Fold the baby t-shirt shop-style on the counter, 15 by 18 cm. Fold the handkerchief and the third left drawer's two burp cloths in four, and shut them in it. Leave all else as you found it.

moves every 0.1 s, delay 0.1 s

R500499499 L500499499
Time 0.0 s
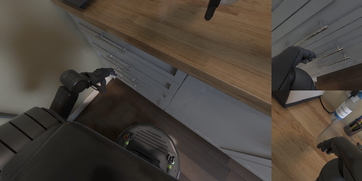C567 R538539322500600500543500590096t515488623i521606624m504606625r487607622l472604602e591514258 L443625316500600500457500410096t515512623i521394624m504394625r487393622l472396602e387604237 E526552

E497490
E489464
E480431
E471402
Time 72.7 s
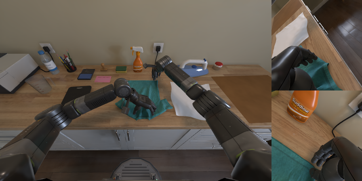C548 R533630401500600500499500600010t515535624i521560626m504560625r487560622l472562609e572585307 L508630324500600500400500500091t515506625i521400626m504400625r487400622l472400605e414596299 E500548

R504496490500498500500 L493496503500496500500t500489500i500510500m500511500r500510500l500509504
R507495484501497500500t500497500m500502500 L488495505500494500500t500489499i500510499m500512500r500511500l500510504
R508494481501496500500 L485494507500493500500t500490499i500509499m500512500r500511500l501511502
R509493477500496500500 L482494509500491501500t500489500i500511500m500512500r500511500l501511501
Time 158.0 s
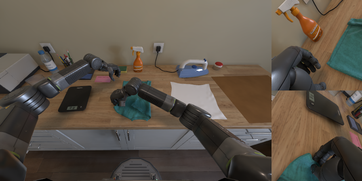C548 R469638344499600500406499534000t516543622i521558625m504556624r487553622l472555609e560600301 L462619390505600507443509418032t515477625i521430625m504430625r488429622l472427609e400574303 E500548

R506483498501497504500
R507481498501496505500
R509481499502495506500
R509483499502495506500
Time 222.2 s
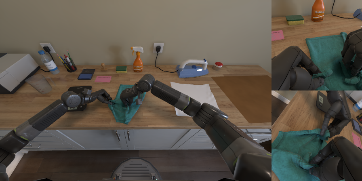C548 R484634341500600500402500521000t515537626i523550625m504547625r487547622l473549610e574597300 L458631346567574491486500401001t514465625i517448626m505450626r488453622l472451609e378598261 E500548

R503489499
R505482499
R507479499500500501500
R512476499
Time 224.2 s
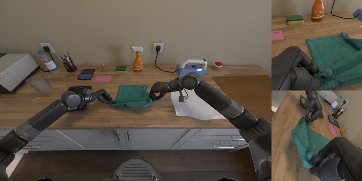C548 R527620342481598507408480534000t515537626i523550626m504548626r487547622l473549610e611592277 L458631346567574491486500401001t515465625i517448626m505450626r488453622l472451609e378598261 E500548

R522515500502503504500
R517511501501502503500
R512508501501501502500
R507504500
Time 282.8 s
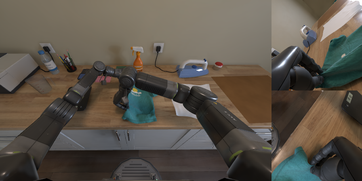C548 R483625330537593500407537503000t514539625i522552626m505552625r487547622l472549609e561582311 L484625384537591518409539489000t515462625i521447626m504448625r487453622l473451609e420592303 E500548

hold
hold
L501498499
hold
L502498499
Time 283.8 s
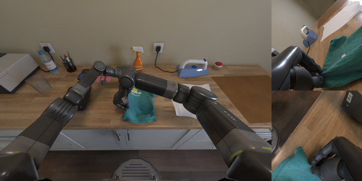C548 R483625331538593500407538504000t514539625i522552626m505552625r487547622l472549609e561582311 L484625384537591518409539489000t515462625i521447626m504448625r487453622l473451609e420592303 E500548

R496503499499500498500 L497503499501500497500
R493505499499500496500 L493506499502500496500
R490507499500500495500 L491507499502500495500
R487508499500500494500 L488509499503500494500
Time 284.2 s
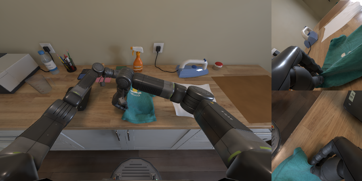C548 R481628331542591500409542503000t514539625i522552626m505552625r487547622l472549609e556582311 L482627385542589520411544490000t515462625i521447626m504448625r487453622l473451609e419594302 E500548

R486509499500500494500 L487508499503500494500
R485508499500500494500e475495501 L485509499503500494500
R484507499500500494500e473490502 L484507500503500494500
R483506499500500494500e472484503 L483507499502500494500
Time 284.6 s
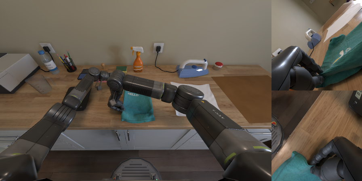C548 R475631331550587499413550503000t514539625i522552626m505552625r487547622l472549609e546580312 L476631385549584523415552492000t515462625i521447626m504448625r487453622l473451609e419597300 E500548

R482506499501500495500 L482506499502500494500
R483504499501500496500 L483505499502500495500
R485503499500500496500 L485503499502500496500
R489502499500500497500 L489501499502500497500
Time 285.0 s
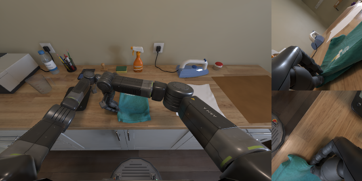C548 R468633331556583499417556503000t514539625i522552626m505552625r487547622l472549609e536577311 L469633385555579525419558494000t515462625i521447626m504448625r487453622l473451609e418597299 E500548

R493501499500500498500 L492500499
R497499499 L496500499501500499500
hold
hold
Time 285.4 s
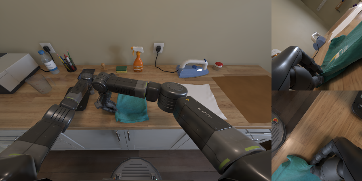C548 R466634331557582499418557503000t514539625i522552626m505552625r487547622l472549609e532576310 L467634385557578526420560494000t515462625i521447626m504448625r487453622l473451609e418597299 E500548

hold
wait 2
R502500499
hold
hold
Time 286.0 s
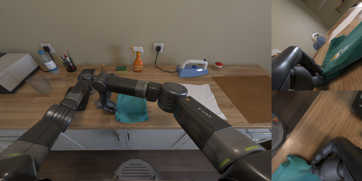C548 R466634331557582499418557503000t514539625i522552626m505552625r487547622l472549609e532576310 L467634385557578526420560494000t515462625i521447626m504448625r487453622l473451609e418597299 E500548

hold
R499499498 L499500498
R497500498501500500500 L497501498
R494502499 L495502498
R493503499 L494502499
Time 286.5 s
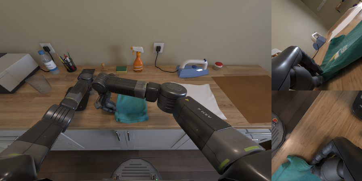C548 R465634331557582500418557504000t514539625i522552626m505552625r487547622l472549609e531576310 L466635385557578526420560494000t515462625i521447626m504448625r487453622l473451609e418597299 E500548

R494502499 L494502499
R496501499 L496501498
R498500499501500500500
L500499498
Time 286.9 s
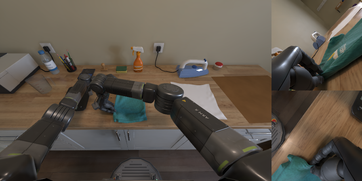C548 R463636331558582500418558504000t514539625i522552626m505552625r487547622l472549609e528577309 L464636385557578526420560494000t515462625i521447626m504448625r487453622l473451609e418597300 E500548

hold
R501499499
L501499499499499500500
hold
hold
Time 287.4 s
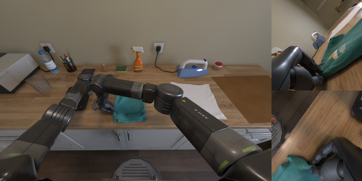C548 R462636331558582500418558504000t514539625i522552626m505552625r487547622l472549609e528577309 L463636385557578526421560493000t515462625i521447626m504448625r487453622l473451609e417597299 E500548

hold
Rt503522491i498489495m500495497r500501500l500502500 Lt502478491i499513495m500505497r500498500l499498500
Rt502509496i499499498m499503499r500509500l499508501 Lt501491496i499503498m500497499r500491500l498492501
Rt501494499i500510500m499511500r500514501l499518501 Lt500506499i499491499m500489500r500486501l498481501
Rt501487500i500514500m500513500r500516500l500514500 Lt500511499i499484500m500487500r500484500l500481500
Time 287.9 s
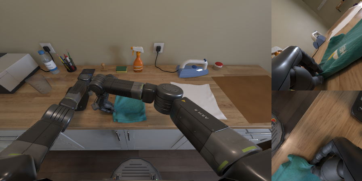C548 R462636331558582500418558504001t514540624i521556626m504556625r487555622l471557610e528577309 L463636385557578526421560493003t515462624i521445626m504444625r487445622l471443610e417597299 E500548

Rt501485500i500513499m500512500r500512499l501509499 Lt500513500i500486499m500488500r500488499l502489499
Rt500491500i500506499m500506500l501505499 Lt500508500i500493499m500495500l502496499
Rt500497500i500501500m500502500l501504500 Lt500502500i500500499
Rm500499500 Li500501500
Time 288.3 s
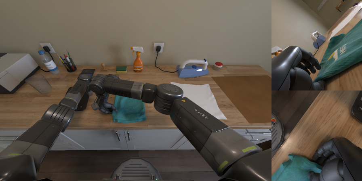C548 R462636331558582500418558504026t515526624i521567625m504567625r487567621l472568609e528577309 L463636385557578526421560493025t515473624i521433625m504433625r487433621l473431609e417597299 E500548

Rt500501500
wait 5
R500498499 L499498499
R497498499 L496497499
R492496499 L492495498
R488495499 L488494498501501501500
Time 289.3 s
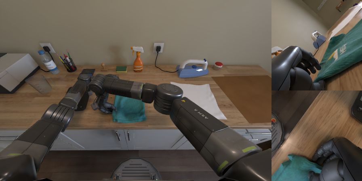C548 R461635331558582500418558504024t515527624i521567626m504566625r487567621l472569609e526576308 L462635385557578526421560493024t515472624i521433625m504433625r487433621l473431609e417596299 E500548

R486492498499500502500 L486491498500501502500
R486488498499500504500 L486487498499500504500
R489485498500500506500e498491502 L488485497498499506500
R492484497501500507500e504486506 L491483497498499507500
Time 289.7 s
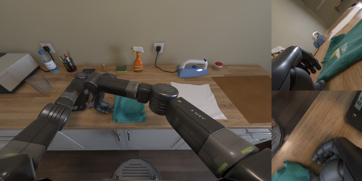C548 R456632331555584499416555503024t515527624i521567626m504566625r487567621l472569609e523574308 L456632385554580525418557493024t515472624i521433625m504433625r487433621l473431609e412595299 E500548

R495484497500500508500e509488507 L495484497498500507500
R498485497500500508500 L498485497498500507500e488491500
R500486498500500508500 L500486498498499507500
R500487498500500507500e514497504 L501486498498499508500
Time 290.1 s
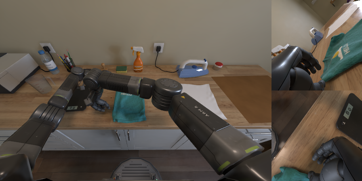C548 R453626330546589500411546504024t515527624i521567626m504566625r487567621l472569609e528571311 L454627384546586523413549491024t515472624i521433625m504433625r487433621l473431609e407592298 E500548

R501489498500500507500e512495505 L501488497498499507500
R501490497500500507500e513494505 L501489497498500507500
R502492497500500506500e512496504 L500491498498500505500
R502493498500500504500e506496503 L502493498499500504500
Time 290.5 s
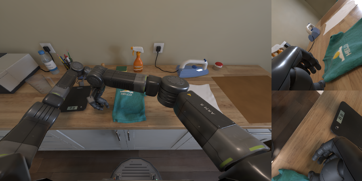C548 R452623330537593500407537504024t515527624i521567626m504566625r487567621l472569609e533569313 L453623383537591521409540489024t515472624i521433625m504433625r487433621l473431609e405590298 E500548

Re503498501 L501496498499500503500
R501498499500500501500
hold
hold
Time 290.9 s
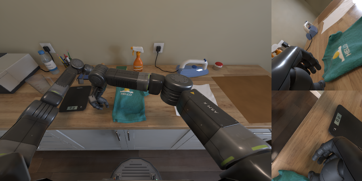C548 R452622329534594500406534503024t515527624i521567626m504566625r487567621l472569609e534568313 L453622383534592520408536488024t515472624i521433625m504433625r487433621l473431609e404589298 E500548

L502498499
hold
hold
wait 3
R508498499500501501500t500495500i500504500m500505500r500504500l500504500 L501498497499500501500t500505500i500496500m500496500r500496500l500496500
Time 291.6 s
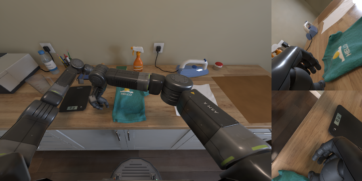C548 R452622329534594500406534503024t515527624i521567626m504566625r487567621l472569609e534568313 L453621383534592520408537489024t515472624i521433625m504433625r487433621l473431609e405589298 E500548

R516497499500501503500 L499497495498500502500
R526495501500501504500t500496500e531498506 L497496493496499504500
R533495502500501505500e540499505 L496495491494499505500
R539494504500501506500l500501500e546501503 L496494489493500506500l500499500
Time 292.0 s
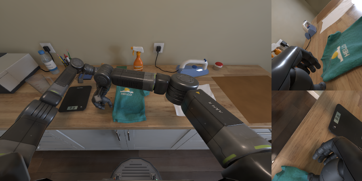C548 R459621330530595500405530505033t515523624i521570626m504571625r487571621l472573609e546568315 L452621381530594516406533486033t515477624i521430625m504430625r487429621l473427609e403587298 E500548

R542494506499501507500 L497494486493500506500
R543495509499501507500 L499495483493500506500
R544496510500501507500 L499496481493500506500
R543496512500501507500 L501497477495501505500
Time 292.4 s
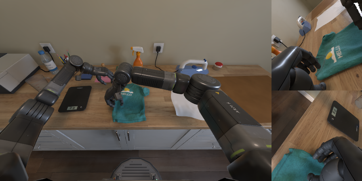C548 R473619332522597499403522506033t515523624i521570626m504571625r487571621l472573609e561570314 L450620377523597508404524484033t515477624i521429625m504430625r487429621l473427609e400586297 E500548

R543497515500502507500 L502497473497501504500
R541498518500502507500 L503498471499501504500
R539499521500503506500 L504498471500501503500
R535500525500503505500 L505498471499501503500
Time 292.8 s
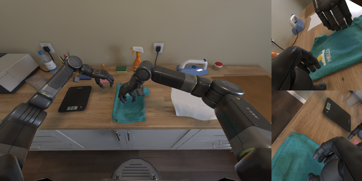C548 R489619339512599499401512508033t515523624i521570626m504571625r487571621l472573609e579573310 L450619367517598503403517484033t515477624i521429625m504430625r487429621l473427609e394587292 E500548

R533500529500502504500e519499492 L505498471499501502500
R530500531501502504500 L506498472499501502500
R528500532501502504500 L506499472500501502500
R524500531501502504500 L506498474500501502500
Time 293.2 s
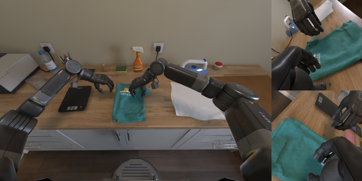C548 R504619352505600499401505512033t515523624i521570626m504571625r487571621l472573609e588574306 L452619354513599502402513485033t515477624i521429625m504430625r487429621l473427609e387588285 E500548

R521500529500502504500 L506499476499501502500e490497491
R515500523 L506498482
R511500517501501502500 L504499486
R505500509 L503499492
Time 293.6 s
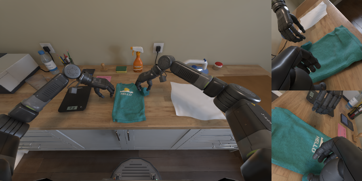C548 R511619362500600499401501514033t515523624i521570626m504571625r487571621l472573609e588574306 L454618347511599502402511486033t515477624i521429625m504430625r487429621l473427609e384587282 E500548

hold
hold
hold
L500499499500500501500
hold
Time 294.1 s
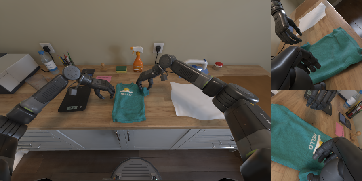C548 R512619364500600500401500514033t515523624i521570626m504571625r487571621l472573609e587575306 L454619345511599501402511486033t515477624i521429625m504430625r487429621l473427609e383588281 E500548

R500498500 L503499497
R499498502 L507499494
R497499506 L512499489500501501500
R495500509500499500500 L517499485500502502500
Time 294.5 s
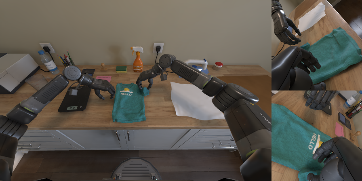C548 R511619365500600500401500514033t515523624i521570626m504571625r487571621l472573609e586575307 L456619343510599501401510486033t515477624i521429625m504430625r487429621l473427609e383588281 E500548

R493501511 L521500481500502503500
R493502513500499500500 L525501479500502504500
R492503514500499500500 L528502479500502504500
R492503514 L529502480500503503500
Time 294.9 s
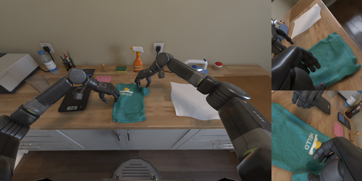C548 R509620371500600500401500513033t515523624i521570626m504571625r487571621l472573609e579574310 L464619336505600501401506489033t515477624i521429625m504430625r487429621l473427609e385589283 E500548

R491504513500499499500 L530502480499503503500
R491505513500498499500 L530503481499502504500
R491506513 L531504483500502503500
R491506512501499500500 L531505485500502502500
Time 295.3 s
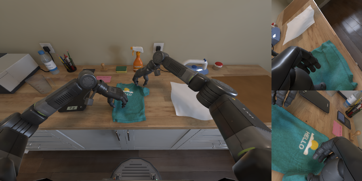C548 R505623376501600499401501511033t515523624i521570626m504571625r487571621l472573609e569574312 L476621329500600500400500492033t515477624i521429625m504430625r487429621l473427609e391592287 E500548

R491507511 L532505487500502501500
R491508510501499500500 L532506488
R492510509 L531509488500502500500
R493512507 L530511489
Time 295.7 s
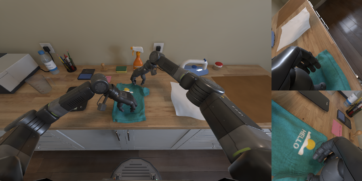C548 R501626381500600500400500510033t515523624i521570626m504571625r487571621l472573609e559573314 L488623324499600500400499495033t515477624i521429625m504430625r487429621l473427609e400595291 E500548

R496514504 L526515491
R498514501 L520518494500501500500
R500513500 L513520495
R500509500 L507517497
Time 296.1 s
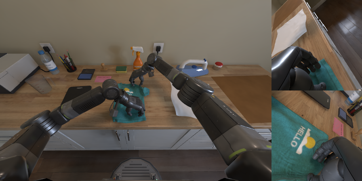C548 R499632383500600500400500510033t515523624i521570626m504571625r487571621l472573609e552574314 L498630321499600500400499497033t515477624i521429625m504430625r487429621l473427609e406600292 E500548

R500505499 L503511498
hold
hold
L500499500
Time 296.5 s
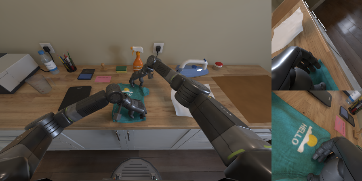C548 R499634383501600500400501510033t515523624i521570626m504571625r487571621l472573609e551575314 L499634320499600500400499497033t515477624i521429625m504430625r487429621l473427609e406601291 E500548

hold
hold
L500499499
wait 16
R500500498 L501500499
R500504497 L501503500
R501508496 L500508501
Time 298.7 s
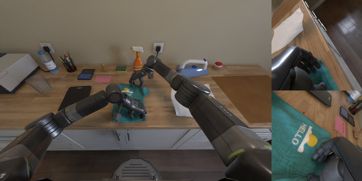C548 R499635383501600500400501510033t515523624i521570626m504571625r487571621l472573609e551575314 L499635321499600500400499497033t515477624i521429625m504430625r487429621l473427609e406601291 E500548

R501510495 L500510502
R501509496 L500510502
R500506497 L501507501
R500504498 L500505500
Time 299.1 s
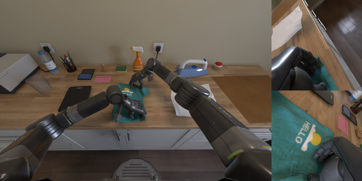C548 R499638382501600500400501510033t515523624i521570626m504571625r487571621l472573609e552577313 L499638322499600500400499497033t515477624i521429625m504430625r487429621l473427609e407602290 E500548

R501504498i500501500 Lt500500501
Rm500500501 L499504500500500500500i500499501m500498501
R501503498t501501501 L500503500m500499501r500501500l500502500
Lt500494499i500502500m500501500r500506500l500506500
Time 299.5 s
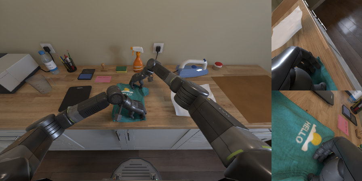C548 R499638383500600500400500510033t515522624i521570625m504571625r487571621l472573609e551577314 L499638323500600500400500497032t516477625i521430625m504430625r487429621l473427609e407602291 E500548

Ri500501500 L500503499t500491498i500504499m500503499r500507500l500507500
Lt500493499m500503500
Ri500501500 Lt500498500i500501500m500501500
Lt500501501m500500501l500502500
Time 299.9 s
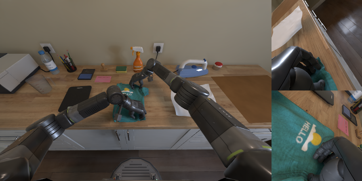C548 R499638383501600500400500510033t514523625i521571625m504571625r487571621l472573609e551577313 L499638322500600500400500497023t515471623i521433625m504433624r487435621l472433609e407602291 E500548

Lt500502500r500502500
Rm500501500 L499502499m500501500l500502500
Rt502500499 Lm500501500
hold
Lt500502501
Rt500504500i500496500m500495500r500496500l500495500 Lt500497500i500502500m500501500
Lt501490498i500506499m500503500
R501502498i500496500r500496500l500495500 Lt501482495i500510498m500505499
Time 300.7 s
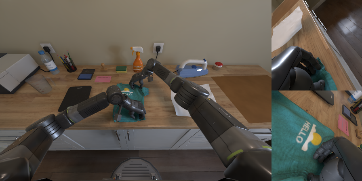C548 R499638383500600500400500510030t515524624i521569625m504569625r487569621l472571609e551577313 L499638322500600500400500497021t515470623i521434625m504434625r487438621l472436609e407602290 E500548

Rt500504500i500496500m500495500r500496500l500495500 L499503499t501483495i499509498m500505499r500502500l500501500
R501503499i500496500r500496500l500494500 Lt501488496i499507498m500505499r500503500l500503500
Rt500504500i500496500m500496500r500496500l500494500 Li500506499r500503500l500503500
Rt500504500i500496500m500496500r500496500l500494500 Lm500504500r500503500l500503500
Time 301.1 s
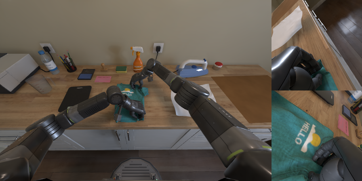C548 R499638383500600500400500510021t515527624i521564625m504563625r487564621l472564609e551577313 L499639322500600500400500497002t516458620i520441623m504440624r487440621l472438609e406603290 E500548

Rt500504500i500496500m500496500r500496500l500494500 L499503499t501492497i500507498l500502500
R501502498t500504500i500496500m500496500r500496500l500494500 Lt501491497m500504499r500502500l500502500
Rt500504500i500496500m500496500r500496500l501494500 Lt501490497i499508498r500502500l500502500
Rt500504500i500496500m500496500r500495500l501494500 L499502498m501504499
